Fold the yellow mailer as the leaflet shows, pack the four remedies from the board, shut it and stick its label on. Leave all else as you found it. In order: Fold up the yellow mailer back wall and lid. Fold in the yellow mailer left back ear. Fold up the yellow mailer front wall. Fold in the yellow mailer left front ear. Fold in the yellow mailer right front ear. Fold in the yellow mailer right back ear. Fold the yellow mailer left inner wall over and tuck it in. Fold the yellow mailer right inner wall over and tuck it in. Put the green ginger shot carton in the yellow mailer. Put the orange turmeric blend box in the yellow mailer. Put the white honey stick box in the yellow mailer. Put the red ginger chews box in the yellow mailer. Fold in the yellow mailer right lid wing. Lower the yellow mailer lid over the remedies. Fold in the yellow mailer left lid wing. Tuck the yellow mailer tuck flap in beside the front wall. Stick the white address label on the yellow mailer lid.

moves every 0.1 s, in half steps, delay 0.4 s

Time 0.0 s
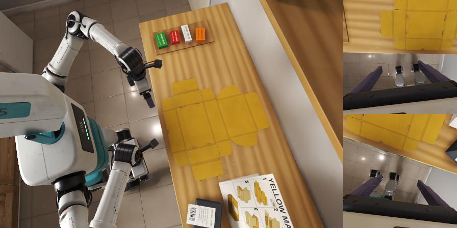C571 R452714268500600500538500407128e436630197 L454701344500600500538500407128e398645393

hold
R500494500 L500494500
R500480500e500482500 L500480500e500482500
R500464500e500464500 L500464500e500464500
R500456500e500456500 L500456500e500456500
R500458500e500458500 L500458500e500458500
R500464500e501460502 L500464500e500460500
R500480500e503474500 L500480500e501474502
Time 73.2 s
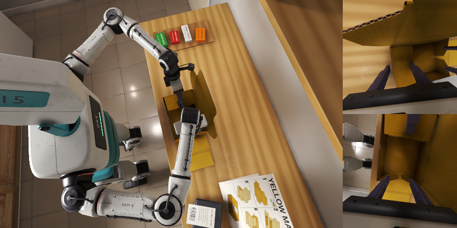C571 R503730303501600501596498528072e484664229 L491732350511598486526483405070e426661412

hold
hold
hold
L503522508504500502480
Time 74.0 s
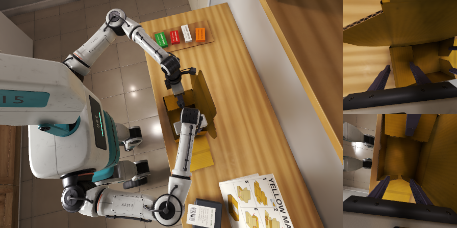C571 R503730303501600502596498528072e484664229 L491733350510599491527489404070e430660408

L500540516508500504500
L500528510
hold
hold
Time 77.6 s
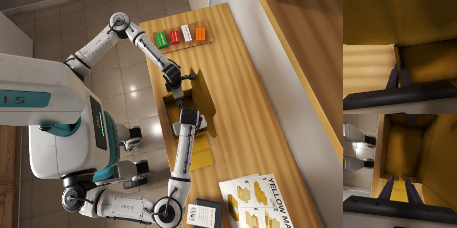C571 R501726301502600502596498527032e484663227 L489744356507600503527501404009e432663406

R514512456498536501500 L501514502
R515516468498536501500
R516518475497536500500
R517518479497538500500
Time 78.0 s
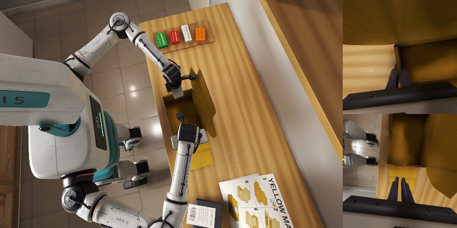C571 R501720285503600502598497518000e480660213 L489744356507600503527501404009e432663406

R516518482499538498500
R515518480499536498500
R515516480500536500500
R517516479500538500500e495498491
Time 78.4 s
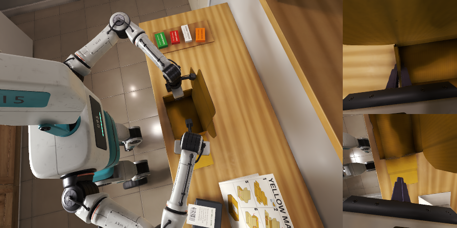C571 R504723278503600500599497490000e478661207 L489744356507600503527501404009e432663406

R517516479497538500500
R516516482497536500500
R515518480499536498500
R515518480499536498500
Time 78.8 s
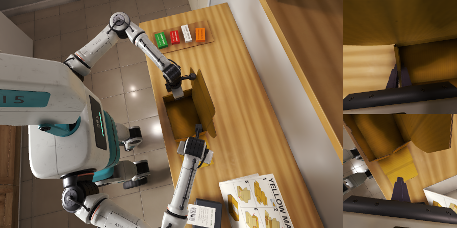C571 R507727273503600499593497463000e477663205 L489744356507600503527501404009e432663406

R515516480500536500500
R517516479500536500500
R517516479499536498500
R515516480499538498500
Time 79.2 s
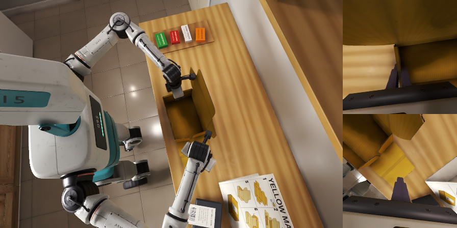C571 R510730269504600497578495438000e477663203 L489744356507600503527501404009e432663406

R515516480499538498500
R515516480499536498500e499498498
R515516480500536500500
R515514483500534500500
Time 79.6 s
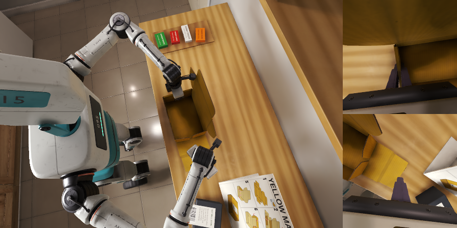C571 R513733264503600496558495419000e476665201 L489744356507600503527501404009e432663406

R510512490498520501500
hold
hold
R500500500500500500500
